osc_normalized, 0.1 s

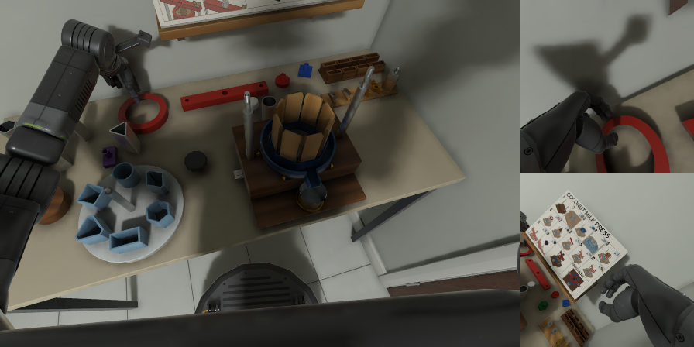R 590 -335 502, 21 15 -97, 79 56 26, 12, tips 14 33 124, 24 60 126, 6 61 125, -10 40 66, -21 39 60. L 661 307 42, -11 -5 -99, -92 -36 12, 31, tips 15 -24 125, 23 -70 125, 6 -70 125, -10 -41 65, -22 -39 59. Base. Head -4 57. Camera 100 -6 560, 47 -4 -88, -8 -100 1

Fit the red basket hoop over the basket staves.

[0.000, 0.000, 0.000, 0.000, 0.000, 0.000, 0.75, 0.000, 0.000, 0.000, 0.000, 0.000, 0.000, 0.000, 0.000, 0.000, 0.000, 0.000, 0.000, 0.000, 0.000, 0.000, 0.004, 0.007, -0.008, 0.000, 0.011, 0.034, 0.35, 0.000, 0.000, 0.000, 0.000, 0.000, 0.000, 0.000, 0.000, 0.000, 0.000, 0.000, 0.000, 0.000, 0.000, 0.000, 0.000, 0.000, 0.000, 0.000, 0.000]
